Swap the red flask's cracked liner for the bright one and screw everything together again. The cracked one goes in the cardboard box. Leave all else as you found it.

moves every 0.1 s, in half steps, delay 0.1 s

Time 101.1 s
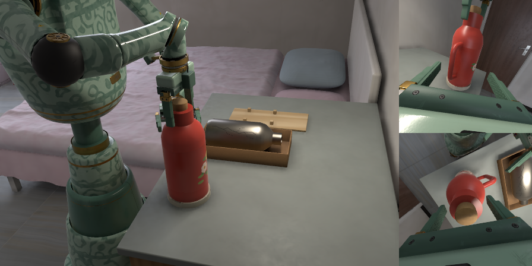C531 R478619471503600500527499596094e431558415 L473646505513500401401500487110e456604619

R506500499494448471500
R509506499494472457500
R512508500496490446500
R512508500498498441500
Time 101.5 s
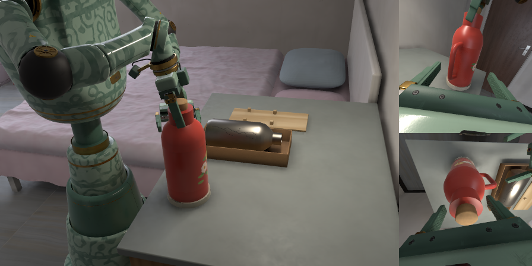C531 R480620471532595499502500600094e423564411 L473646505513500401401500487110e456604619

R512506500500500440500
R512504500500502444500
R510502501499502452500
R505502501500500465500
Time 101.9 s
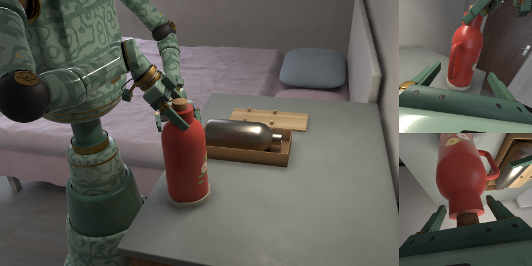C531 R482621471563578498502500600094e414571409 L473646505513500401401500487110e456604619

R501502502500500479460
R500500500500500488460
R500500500500500496460
R500502500500500500460
